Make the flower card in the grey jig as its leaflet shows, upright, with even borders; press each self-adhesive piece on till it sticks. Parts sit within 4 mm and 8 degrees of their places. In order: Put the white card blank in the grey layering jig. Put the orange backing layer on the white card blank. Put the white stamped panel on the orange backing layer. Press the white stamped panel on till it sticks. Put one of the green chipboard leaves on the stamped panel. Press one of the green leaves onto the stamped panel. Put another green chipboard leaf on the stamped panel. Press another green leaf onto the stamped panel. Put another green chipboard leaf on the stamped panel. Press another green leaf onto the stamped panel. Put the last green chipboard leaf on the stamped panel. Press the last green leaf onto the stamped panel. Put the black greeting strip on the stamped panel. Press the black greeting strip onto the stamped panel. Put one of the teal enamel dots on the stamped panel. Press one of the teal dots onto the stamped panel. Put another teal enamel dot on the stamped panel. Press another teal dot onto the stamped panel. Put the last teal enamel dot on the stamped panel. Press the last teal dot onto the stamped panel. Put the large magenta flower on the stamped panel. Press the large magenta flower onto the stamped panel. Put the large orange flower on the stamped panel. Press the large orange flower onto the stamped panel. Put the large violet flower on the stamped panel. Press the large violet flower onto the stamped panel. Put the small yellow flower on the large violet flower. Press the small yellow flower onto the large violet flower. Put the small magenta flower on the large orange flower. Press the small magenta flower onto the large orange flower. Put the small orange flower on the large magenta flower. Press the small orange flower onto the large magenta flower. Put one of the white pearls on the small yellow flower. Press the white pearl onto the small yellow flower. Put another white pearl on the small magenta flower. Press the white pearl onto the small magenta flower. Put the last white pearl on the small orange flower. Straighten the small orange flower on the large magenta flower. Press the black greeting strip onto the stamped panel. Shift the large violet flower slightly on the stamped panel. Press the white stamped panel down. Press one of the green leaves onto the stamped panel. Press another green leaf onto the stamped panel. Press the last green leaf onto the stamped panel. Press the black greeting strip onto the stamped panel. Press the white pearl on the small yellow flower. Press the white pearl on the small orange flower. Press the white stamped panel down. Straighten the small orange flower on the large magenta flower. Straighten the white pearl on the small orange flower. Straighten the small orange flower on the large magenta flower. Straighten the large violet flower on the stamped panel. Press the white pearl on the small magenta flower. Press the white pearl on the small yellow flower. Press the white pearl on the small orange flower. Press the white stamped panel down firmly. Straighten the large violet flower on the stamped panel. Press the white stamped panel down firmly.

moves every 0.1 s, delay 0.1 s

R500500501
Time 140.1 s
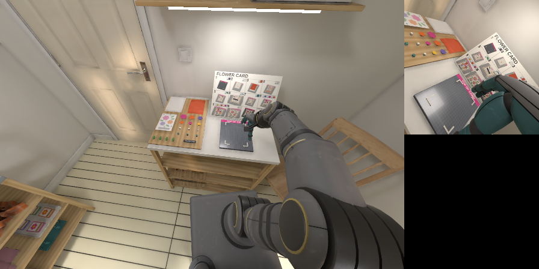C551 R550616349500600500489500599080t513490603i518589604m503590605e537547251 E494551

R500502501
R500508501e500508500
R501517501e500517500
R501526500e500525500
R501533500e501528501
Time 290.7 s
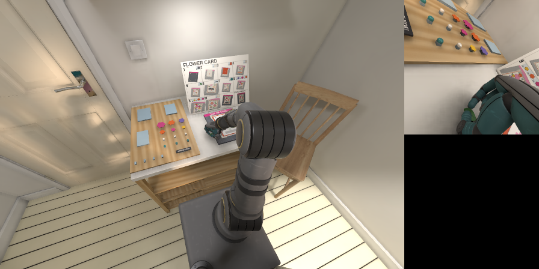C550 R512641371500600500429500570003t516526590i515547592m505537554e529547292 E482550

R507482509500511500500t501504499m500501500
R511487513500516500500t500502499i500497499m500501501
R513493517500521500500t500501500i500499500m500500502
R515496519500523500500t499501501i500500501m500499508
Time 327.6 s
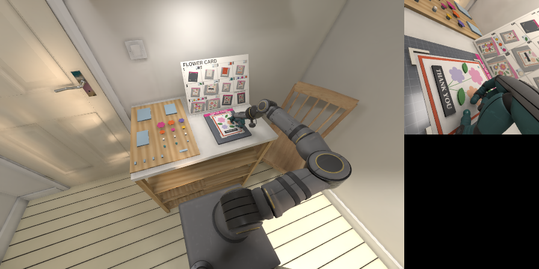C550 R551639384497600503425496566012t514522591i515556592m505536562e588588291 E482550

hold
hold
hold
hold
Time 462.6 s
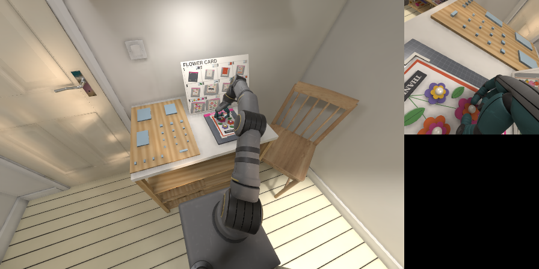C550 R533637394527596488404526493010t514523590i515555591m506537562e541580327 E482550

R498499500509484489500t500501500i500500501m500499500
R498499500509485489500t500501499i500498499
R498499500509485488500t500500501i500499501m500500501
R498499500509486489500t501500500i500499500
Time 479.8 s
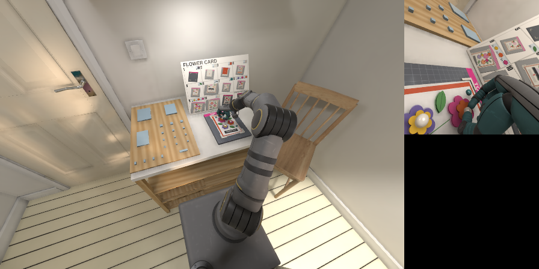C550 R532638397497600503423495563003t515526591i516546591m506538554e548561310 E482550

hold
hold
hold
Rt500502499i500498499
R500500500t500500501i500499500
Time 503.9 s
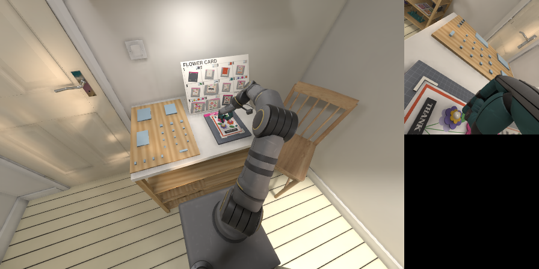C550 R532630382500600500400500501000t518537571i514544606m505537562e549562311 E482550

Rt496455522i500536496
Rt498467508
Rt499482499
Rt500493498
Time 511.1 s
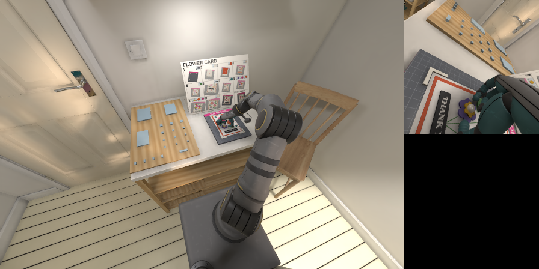C550 R534639381500600500402500518023t513514591i513564592m505537562e550561309 E482550

R498482500500514501500
R497485499500520501500
R497488499501523502500
R497490499501524502500
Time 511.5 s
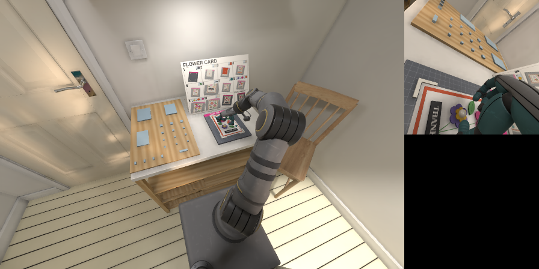C550 R534634381499600501405499532023t513514591i513564592m505537562e548558305 E482550

R497491499501524502500
R497491499501525501500
R497491499501525501500
R497491499501525501500
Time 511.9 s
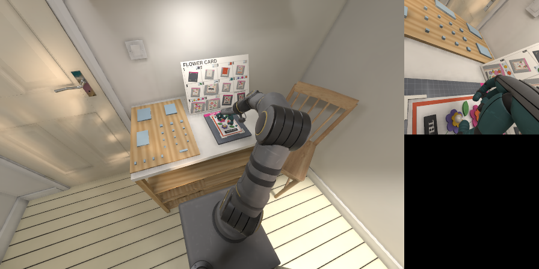C550 R533631381498600502417497556023t513514591i513564592m505537562e545553299 E482550

R497491499501525501500
R496491499501525502500
R496491499501523502500
R497493499501517501500
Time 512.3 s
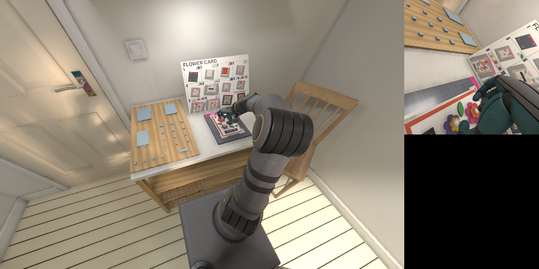C550 R531628381497600504435495576023t513514591i513564592m505537562e540549292 E482550

R499496500
hold
hold
hold
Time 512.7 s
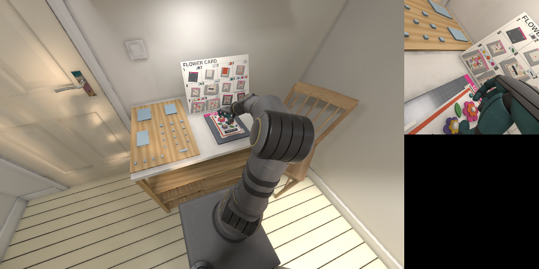C550 R529626383497600505445494583023t513514591i513564592m505537562e536547291 E482550

hold
Rt504502501i500503501m500500501
Rt519512503i500515505m500499513
Rt537529498i502533504m498524538
Rt541545486i506547493m498568538
Rt525554474i506539487m499586514
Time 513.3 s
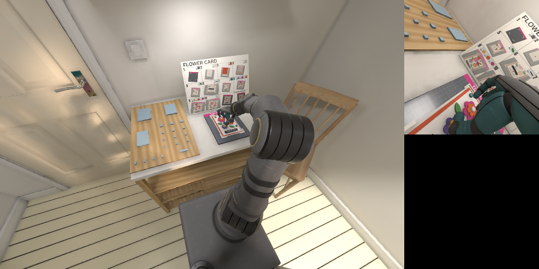C550 R531627380497600505445494583021t531524594i513579597m505537577e538548288 E482550

Rt504549469i507522488m501569491
Rt490533479i505508493
Rt490515490i502500501m500508494
Rt493498504i496482515m499482510
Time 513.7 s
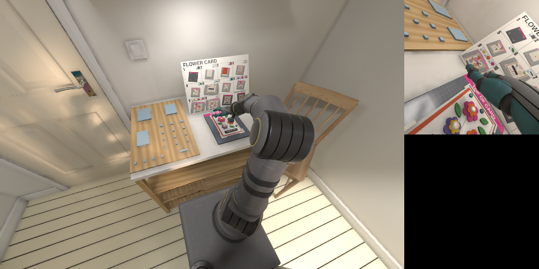C550 R531627380497600505445495583026t557581564i521617585m504623592e538548288 E482550

Rt493482511i492454524m499442512
Rt485470511i493433518m501419484
Rt475463503i498440507m502434462
Rt476469496i500463498m502467460
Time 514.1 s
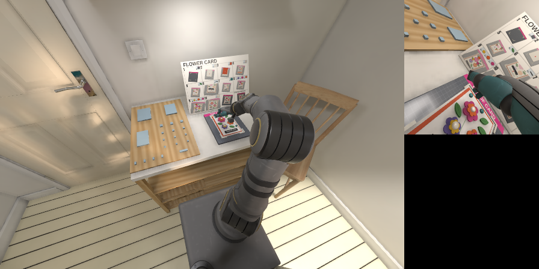C550 R531627380497600505445495583000t544571573i514578607m503569603e538548288 E482550

Rt483480494i501487497
Rt491490497m500499493
Rt494495498i500498499m500500497
R503503505i500498500
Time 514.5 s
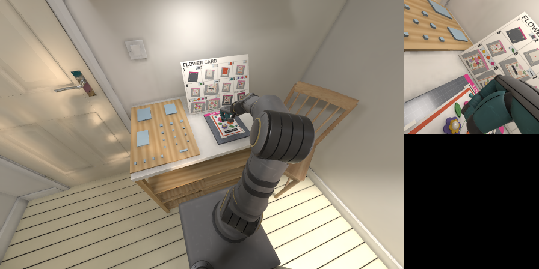C550 R531627380497600505445494583000t522539570i514543605m505537564e538548288 E482550

R509509514t498499499i500499500
R515515521t499499499
R517519524t499499499
R515521521
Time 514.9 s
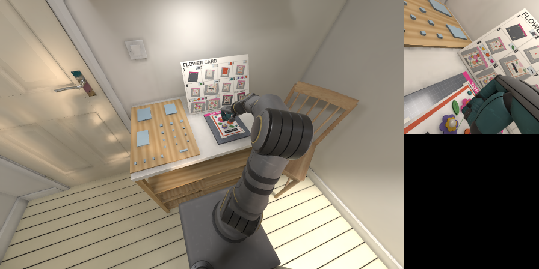C550 R531627385497600505445495583000t518538569i514541605m505537562e538548295 E482550

R510521514
R505517507
R502511503
hold
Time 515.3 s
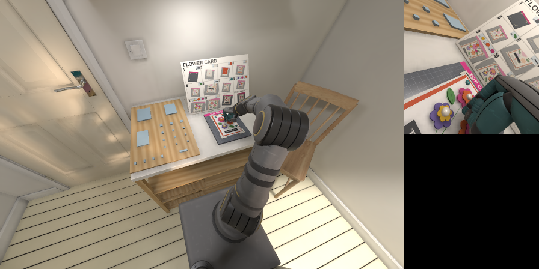C550 R537635389497600504445495583000t518537568i514541605m505537562e544553298 E482550

R500502500
hold
hold
hold
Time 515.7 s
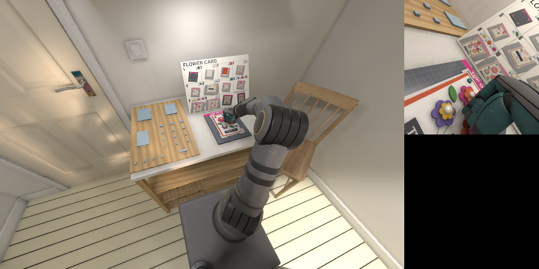C550 R537637389497600505445495583000t518537568i514541605m505537562e544553299 E482550

R500502500
R500503500
R499503500
hold
R498502500
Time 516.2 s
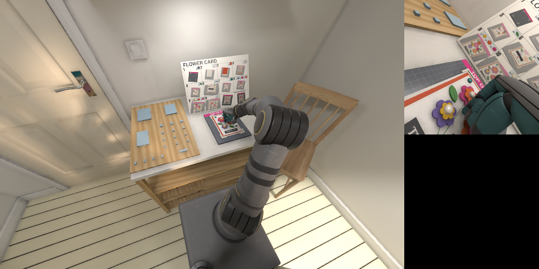C550 R537637389497600505445494583000t518537568i514540605m505537562e544553299 E482550

hold
R498502500499500500500
hold
hold
hold
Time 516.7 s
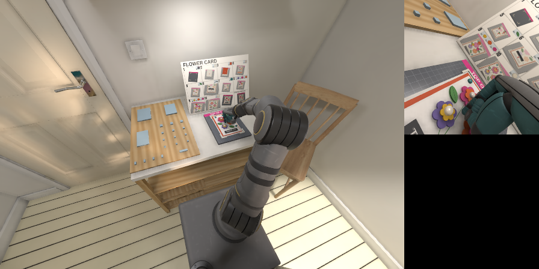C550 R536637389497600505445495583000t518537568i515540604m505537562e544553299 E482550

hold
R499502500
R498501500
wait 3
R499500500i500502501
hold
hold
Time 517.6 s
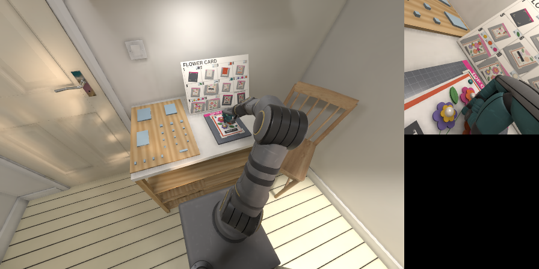C550 R536637389497600504445495583000t518537568i515540604m505537562e544553299 E482550

hold
R500502500
R500504500i499502500
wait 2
R501504500i499502501
hold
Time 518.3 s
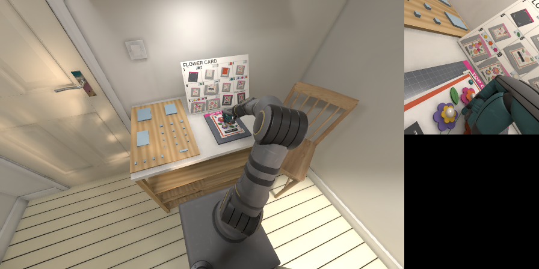C550 R534636391497600504445495583000t518537568i515539604m505537562e542552302 E482550

Ri499503501
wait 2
R494497499
R488492498
R480493496
